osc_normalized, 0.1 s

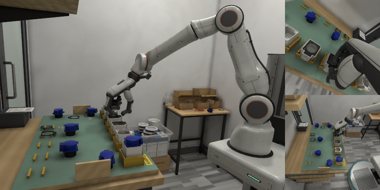R 469 -420 83, -5 1 -100, 98 -20 -6, 4, tips 24 48 155, 25 86 157, 9 61 105, -14 57 93, -31 56 84. Base. Camera 835 445 380, -48 -85 -19, -87 48 5

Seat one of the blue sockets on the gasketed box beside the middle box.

[0.004, -0.002, 0.088, 0.000, 0.000, 0.000, 0.95, 0.000, 0.000, 0.000, 0.000, 0.000, 0.000, 0.000, 0.000, 0.000, 0.000, 0.000, 0.000, 0.000, 0.000, 0.000, 0.000, 0.000, 0.000]
